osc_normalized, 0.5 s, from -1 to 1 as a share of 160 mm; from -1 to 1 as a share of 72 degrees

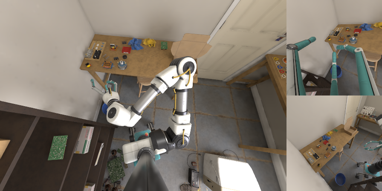R 472 147 413, 86 26 -45, -13 -73 -67, 60, tips 0 -78 199, 13 8 200, -13 8 200. Base. Head -14 69. Camera 130 -17 962, 35 -9 -93, -25 -97 0

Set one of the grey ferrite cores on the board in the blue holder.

[0.321, -0.725, -0.312, 0.304, 0.272, -0.324, 0.31, 0.000, 0.000, 0.000, 0.000, 0.000, 0.000, 0.000, 0.000, 0.000, 0.000, 0.000, 0.000, 0.000, 0.000]
